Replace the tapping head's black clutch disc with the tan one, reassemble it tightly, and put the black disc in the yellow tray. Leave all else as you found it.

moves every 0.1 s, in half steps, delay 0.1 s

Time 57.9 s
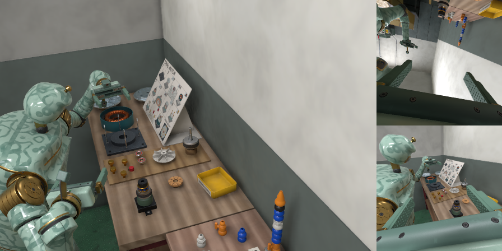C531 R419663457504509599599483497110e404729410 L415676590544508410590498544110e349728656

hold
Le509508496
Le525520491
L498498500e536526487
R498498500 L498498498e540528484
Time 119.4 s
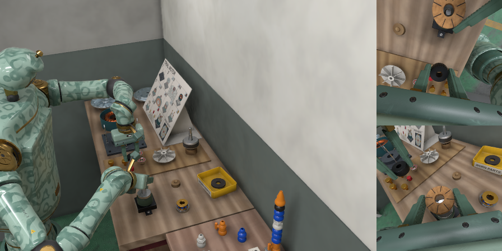C531 R448718519525557578595500470057e398699415 L434711542500600500407500463035e416669610

hold
hold
R500502500
R500508500
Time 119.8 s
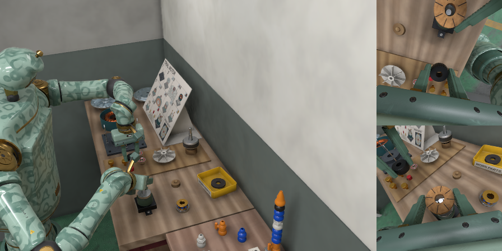C531 R448718519525557578595500470057e398699414 L434711542500600500407500463035e416669610

R498512500
R498516500
R500516500
R500514500
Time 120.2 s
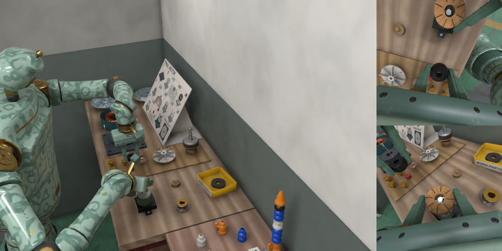C531 R448721519525557578595500470057e397700414 L434711542500600500407500463035e416669610

R498512500
R498514500
R498520500
R498524500
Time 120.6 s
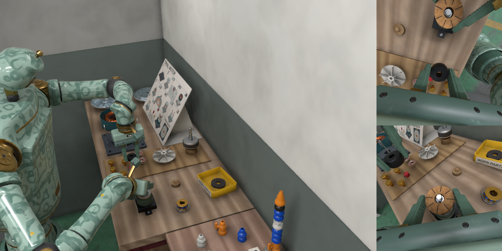C531 R448724519525557578595500470057e396701415 L434711542500600500407500463035e416669610

R500526500
R500524500
R498518500
R498512498500502500500
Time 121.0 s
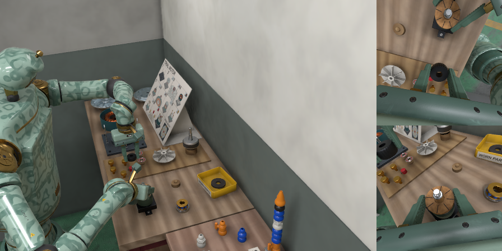C531 R448730519525557578595500470057e395703415 L434711542500600500407500463035e416669610

hold
R500500500
hold
hold
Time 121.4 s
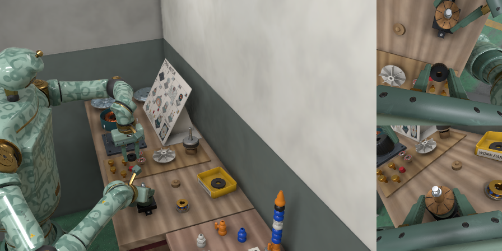C531 R448731519525557578595500469057e395704415 L434711542500600500407500463035e416669610

R498498500500500500519
hold
hold
hold
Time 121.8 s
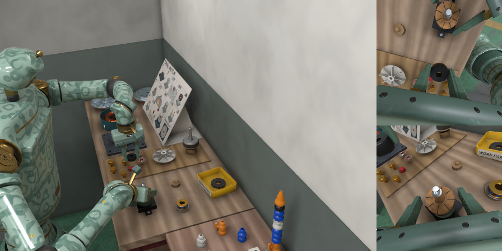C531 R448731519525557578595500469076e395704415 L434711542500600500407500463035e416669610

hold
R500498500
R500494500
R500486500
R500474498500504500500
R502450498500508500500
R507428497498512500500
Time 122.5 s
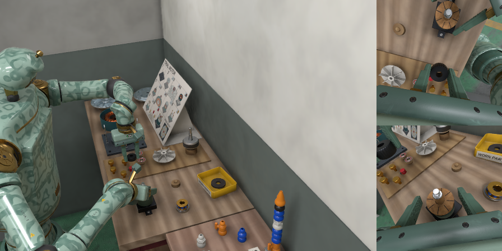C531 R449728519526557578595500468076e395703415 L434711542500600500407500463035e416669610

R531428492498518500500
R561444486498522500500
R580486481498522500500
R587528477498520500500
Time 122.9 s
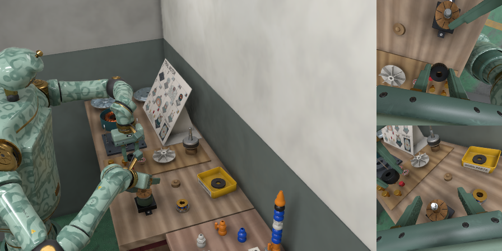C531 R455715517535558573590500457076e400698416 L434711542500600500407500463035e416669610

R587554477498518500500
R583564478498516500500
R570568481500516500500
R552568484500514500500
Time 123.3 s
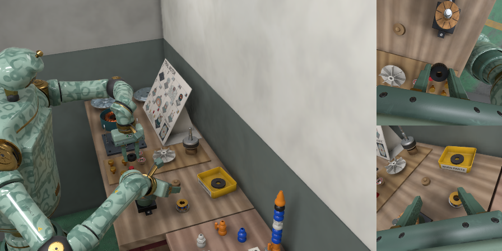C531 R474724512544560567584500445076e403701421 L434711542500600500407500463035e416669610

R529554490498510498500
R511536496498506498500
R502518500
hold
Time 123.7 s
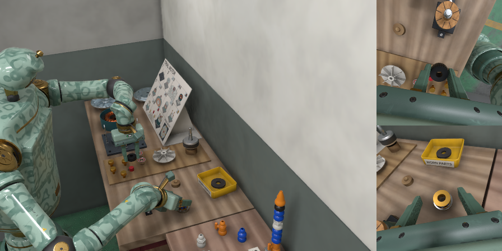C531 R482735510549560563580500439076e402705425 L434711542500600500407500463035e416669610

hold
hold
R502508502500500500490
R505520505
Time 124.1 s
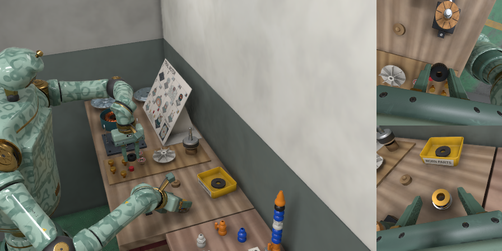C531 R482736510549560563579500439076e402706425 L434711542500600500407500463035e416669610

R507528507
R507532507
R505530507
R503522507
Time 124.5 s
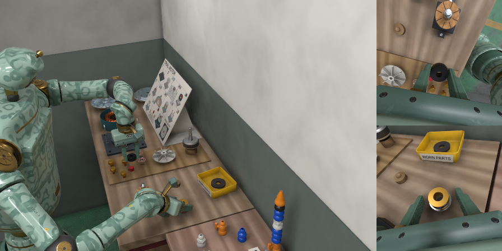C531 R484743511549560563579500439066e402708428 L434711542500600500407500463035e416669610

R501512504
hold
hold
hold
R498498500500500500460
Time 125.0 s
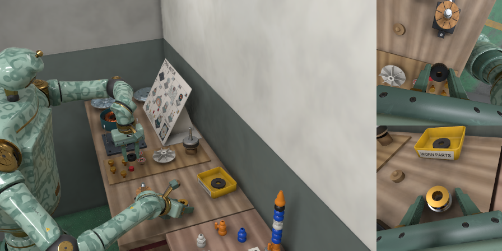C531 R484745512549560563579500439066e402709429 L434711542500600500407500463035e416669610

R498498500500500500460
R498498500500500500460
R498498500500500500490
R498498500500500500490
R500498500500500500490
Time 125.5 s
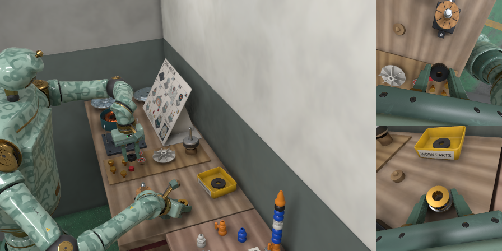C531 R484745512549560563579500439049e402709429 L434711542500600500407500463035e416669610

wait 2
R498498500
R498492500
R498484500
R494468501502498500500
R486456503502494500500
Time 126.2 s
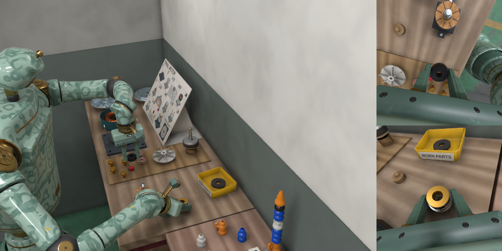C531 R484743512549560563579500439049e402709429 L434711542500600500407500463035e416669610

R472446505500490500500
R461442507500488500500
R453446509500486500500
R449450510500484500500
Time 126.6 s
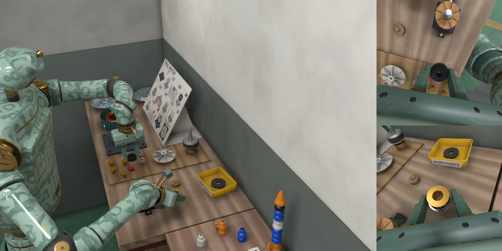C531 R477732513544560567583500445049e403705425 L434711542500600500407500463035e416669610

R443452513500486500500
R441454513500486500500
R441454511500486500500
R441454511502486500500
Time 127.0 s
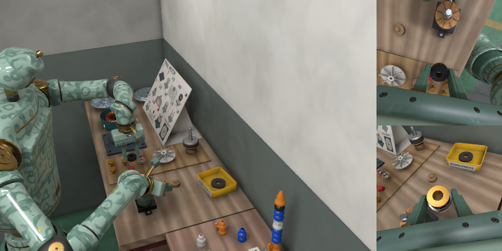C531 R466722515537560571589500454049e402701420 L434711542500600500407500463035e416669610

R439458512502484500500
R439466512500482500500
R445482510500484500500
R455498509500486500500
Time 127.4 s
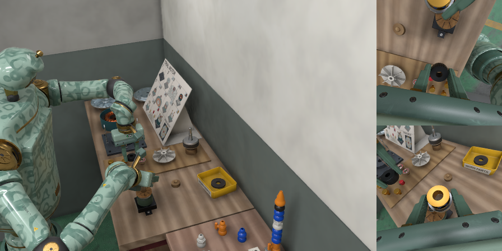C531 R454715518529560574593500464049e401697416 L434711542500600500407500463035e416669610

R472510505500490500500
R488512502
R496508501
hold
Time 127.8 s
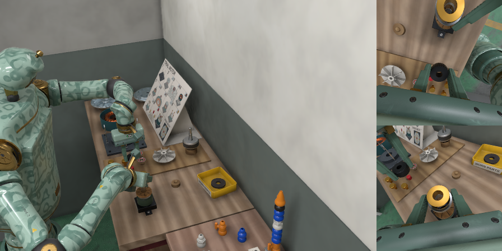C531 R449717519524560576595500470049e400698415 L434711542500600500407500463035e416669610

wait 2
R498500500
R498504498
R498510498
R498514498
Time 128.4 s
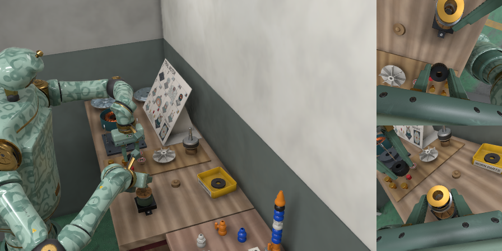C531 R448718519525560576595500469049e399698415 L434711542500600500407500463035e416669610

R498516500
R500514500
R500512500
R498512500
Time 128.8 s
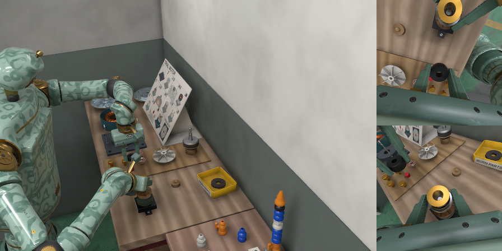C531 R449721519525560576595500470049e398699415 L434711542500600500407500463035e416669610

R498514500
R498514500
R498516500
R498516500
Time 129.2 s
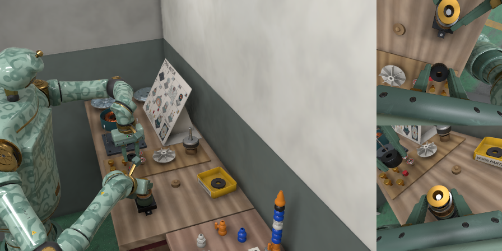C531 R448724519524560576595500469049e397701416 L434711542500600500407500463035e416669610

R498512498
R500508498
R500504500
hold
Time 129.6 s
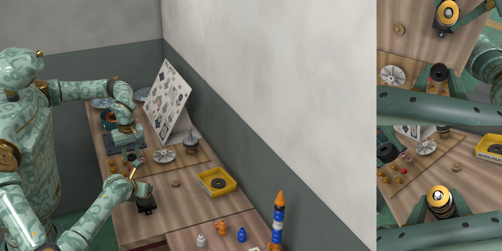C531 R448728519525560576595500469049e397702416 L434711542500600500407500463035e416669610

R498498500
hold
R498498500502500500525
hold
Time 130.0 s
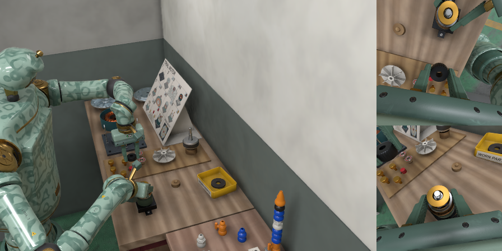C531 R448728519525560576595500469052e397702416 L434711542500600500407500463035e416669610

hold
R500500498
hold
hold
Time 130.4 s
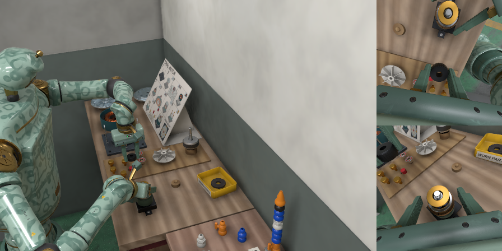C531 R449728519525560576595500469074e396702416 L434711542500600500407500463035e416669610

R500496498 L500498498
R499490492 L504498489
R501486482 L511498473
R504484455 L524500446
R505484430 L536500424
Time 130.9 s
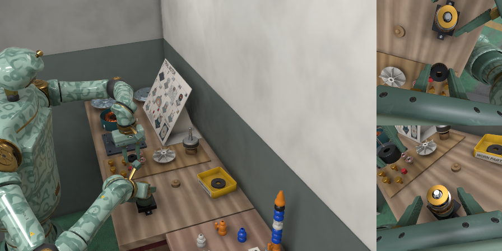C531 R449726517525560576595500469074e396701414 L435711539500600500407500463035e417668607

R507488411 L540500413
R508492405 L539500415
R507494407 L529500437
R507494417 L517498460
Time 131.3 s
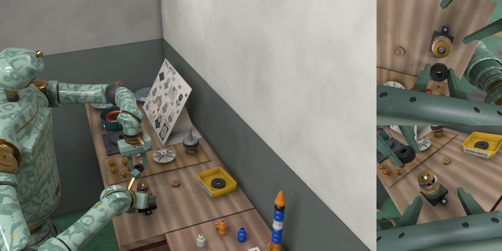C531 R450724499525560576595500469074e388693404 L444712522499600500407499463035e420667589

R505494442 L509498482
R503496465
R501498484
L498498500
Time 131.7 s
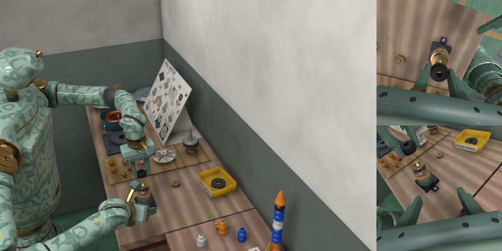C531 R451723486525559577595500469074e382688398 L446712517500600500407500463035e420666583

R498500500
hold
hold
hold
L500510500
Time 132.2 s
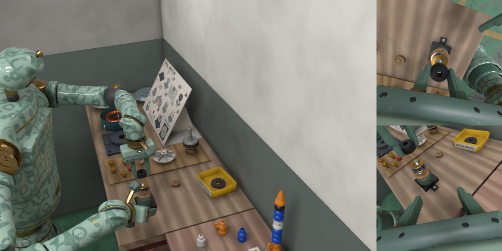C531 R451723485525560576595500469074e381687398 L446712516500600500407500463035e420666583

L500524500
L500534500
L500536500
L498526500
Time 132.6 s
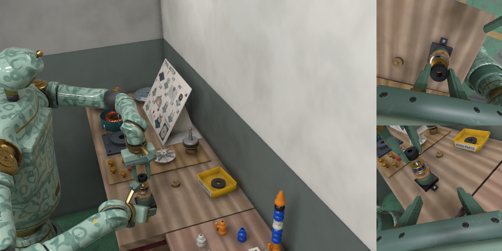C531 R451723485525560576595500469074e381687398 L446718516500600500407500463035e420669583

L498514500
L498508500
L500506498500504498500
L500506500500526498500
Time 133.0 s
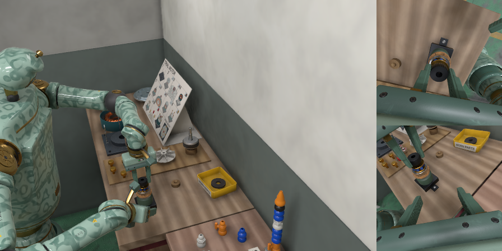C531 R451723485525560576595500469074e381687398 L446721516499600500407499463035e419672583

L500506500500554498500
L500506500502582500500
L500506500502602500500
L500506500502612500500
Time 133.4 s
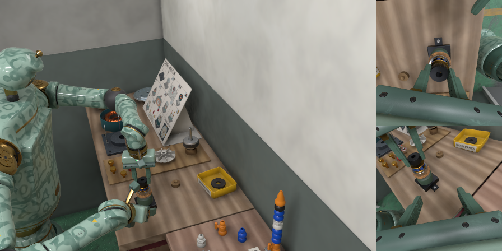C531 R451723485525560576595500469074e381687398 L446721516500600500400500507035e419669583

L500506500502614500500
L500506500502614500500
L502506500502614500500e502486498
L502504500504614501500
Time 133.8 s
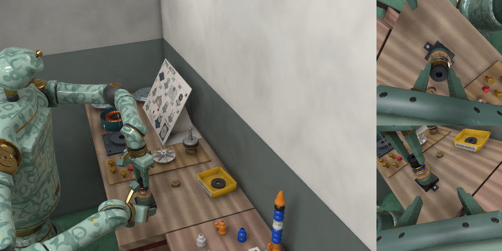C531 R451723485525560576595500469074e381687398 L446721516500600499438501579035e420664584

L502504500504614501500
L502504500502616500500
L502504500502614500500
L502504500504614499500
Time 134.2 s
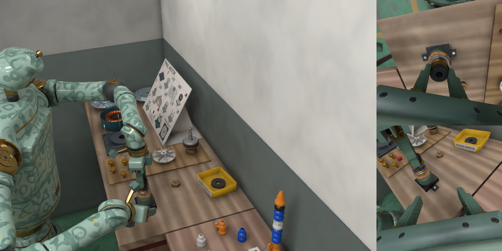C531 R451723485525560576595500469074e381687398 L446721517499600499517501599035e420660584

L502504500504614499500
L502504500504614499500
L502504500504614499500e499490494
L502504500504616499500
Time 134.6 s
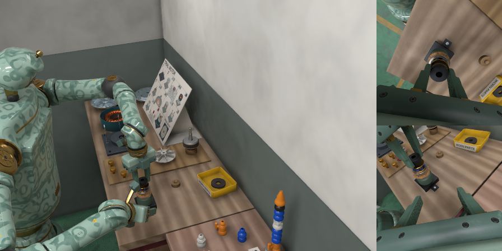C531 R451723485525560576595500469074e381687398 L446721517499600499584501554035e420656584

L502504500504616499500
L502504500502614500500
L502504500502614500500
L502504500502614500500
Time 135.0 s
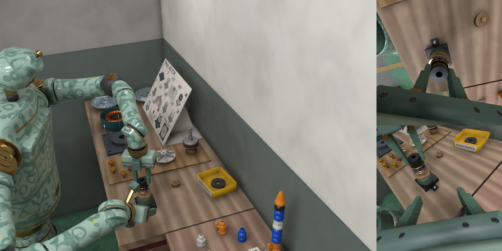C531 R451723485525560576595500469074e381687398 L446721517499600500596501474035e419653583

L502504500502614500500
L502504500504614499500
L502502500504614499500
L502502500504614501500
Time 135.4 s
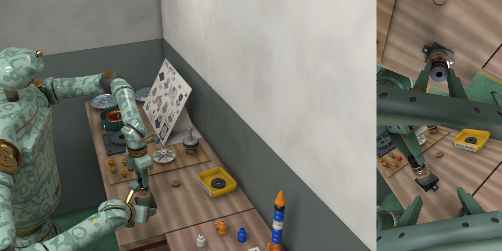C531 R451723485525560576595500469074e381687398 L446721517500600500546500411035e419650582

L502502500504606501500
L500502500502568500500
L500502500502528500500
hold
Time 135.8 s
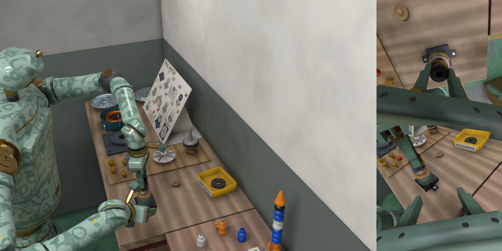C531 R451723485525560576595500469074e381687398 L446722516500600499487499401035e419649582

hold
L500502500502500500516
hold
hold
